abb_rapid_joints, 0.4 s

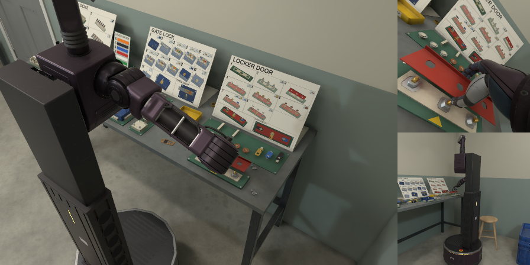R joints -4 76 -48 115 -16 -35 94, 357 -319 863, 15 0 -99, 99 -1 15, 52, tips 13 7 105, 20 72 105, 6 72 105, -8 35 49, -18 34 44. Torso joints 780. Base. Camera -411 -749 1803, 59 43 -68, 58 -81 0
MoveAbsJ [-4.3,76.3,-48.3,115.5,-16.0,-35.5,94.3], vmax, fine, tool0;
g_MoveTo 52.3;
Set_thumb [12.6,7.0,104.7];
Set_index [19.9,72.0,105.5];
Set_middle [5.6,71.9,105.1];
Set_ring [-8.4,34.6,49.3];
Set_little [-18.2,34.1,44.5];
Set_torso [780.2];
Set_base [0.0,0.0,0.0];

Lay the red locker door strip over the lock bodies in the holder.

MoveAbsJ [-8.1,77.6,-47.4,116.8,-21.1,-35.9,99.0], vmax, fine, tool0;
g_MoveTo 37.4;
Set_thumb [12.7,13.8,104.6];
Set_index [19.1,68.6,105.5];
Set_middle [5.4,68.9,105.4];
Set_ring [-8.5,34.7,49.2];
Set_little [-17.9,34.1,44.4];
Set_base [-0.1,-0.1,0.0];
